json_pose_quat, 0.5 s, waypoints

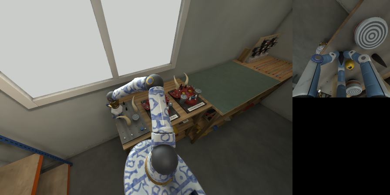R 531 86 883, 1 0 -100, 12 -99 0, 12, tips 0 -14 146, 13 7 146, -11 6 147. Base. Camera 10 112 1612, 60 -34 -72, -49 -87 0
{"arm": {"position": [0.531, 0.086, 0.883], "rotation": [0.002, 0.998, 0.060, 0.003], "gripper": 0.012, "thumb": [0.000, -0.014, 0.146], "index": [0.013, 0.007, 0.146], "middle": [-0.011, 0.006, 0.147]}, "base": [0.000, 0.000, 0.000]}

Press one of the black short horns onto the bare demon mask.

{"arm": {"position": [0.531, 0.080, 0.928], "gripper": 0.000, "thumb": [0.000, -0.006, 0.142], "index": [0.001, 0.001, 0.140], "middle": [0.000, 0.000, 0.140]}, "base": [0.000, 0.000, 0.001]}
